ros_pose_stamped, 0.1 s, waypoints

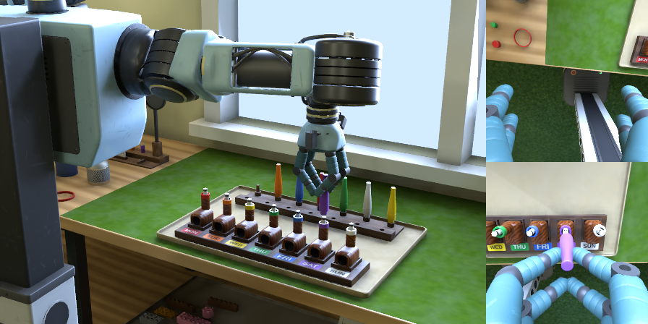R 339 -379 954, -1 -1 -100, -10 -100 1, 6, tips 19 -11 130, 19 11 130, -19 5 128, -19 -5 128. L 323 181 1087, 0 0 -100, 0 -100 0, 112, tips 19 66 131, 19 -66 131, -19 -66 131, -19 66 131. Base. Camera -828 -816 1439, 84 43 -33, 46 -89 -1
right_pose: {position: {x: 0.3386, y: -0.3786, z: 0.9535}, orientation: {x: 0.999, y: -0.050, z: -0.003, w: 0.003}}
right_gripper: {position: 0.0059}
right_thumb: {thumb_x: 0.0187, thumb_y: -0.0110, thumb_z: 0.1299}
right_index: {index_x: 0.0186, index_y: 0.0111, index_z: 0.1304}
right_middle: {middle_x: -0.0186, middle_y: 0.0051, middle_z: 0.1279}
right_ring: {ring_x: -0.0186, ring_y: -0.0053, ring_z: 0.1280}
left_pose: {position: {x: 0.3233, y: 0.1808, z: 1.0872}, orientation: {x: -1.000, y: 0.000, z: 0.001, w: 0.001}}
left_gripper: {position: 0.1117}
left_thumb: {thumb_x: 0.0186, thumb_y: 0.0661, thumb_z: 0.1310}
left_index: {index_x: 0.0186, index_y: -0.0661, index_z: 0.1311}
left_middle: {middle_x: -0.0186, middle_y: -0.0661, middle_z: 0.1311}
left_ring: {ring_x: -0.0186, ring_y: 0.0661, ring_z: 0.1310}
base: {forward: 0.0000, left: 0.0000, turn_left: 0.000}

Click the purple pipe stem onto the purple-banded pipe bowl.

right_pose: {position: {x: 0.3431, y: -0.3782, z: 0.9493}, orientation: {x: 0.999, y: -0.049, z: -0.002, w: 0.003}}
right_gripper: {position: 0.0000}
right_thumb: {thumb_x: 0.0187, thumb_y: 0.0062, thumb_z: 0.1212}
right_index: {index_x: 0.0186, index_y: -0.0162, index_z: 0.1145}
right_middle: {middle_x: -0.0186, middle_y: -0.0149, middle_z: 0.1152}
right_ring: {ring_x: -0.0186, ring_y: 0.0151, ring_z: 0.1152}
left_pose: {position: {x: 0.3230, y: 0.1808, z: 1.0873}, orientation: {x: -1.000, y: 0.000, z: 0.001, w: 0.001}}
base: {forward: 0.0000, left: -0.0007, turn_left: 0.000}
